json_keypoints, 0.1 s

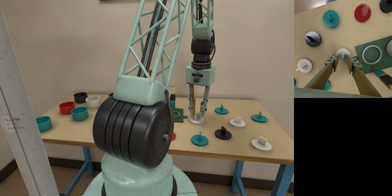R 511 -304 833, 0 0 -100, 61 79 0, 34. Base. Camera -327 -16 1289, 92 -3 -39, -5 -100 -3
{"arm": {"points": [511.6, -304.0, 952.8, 494.7, -325.1, 832.8, 527.7, -282.7, 832.7]}, "base": [0.0, 0.0, 0.000]}

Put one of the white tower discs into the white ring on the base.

{"arm": {"points": [511.4, -303.9, 941.8, 505.0, -311.8, 821.8, 517.3, -296.0, 821.8]}, "base": [0.0, -0.1, 0.000]}
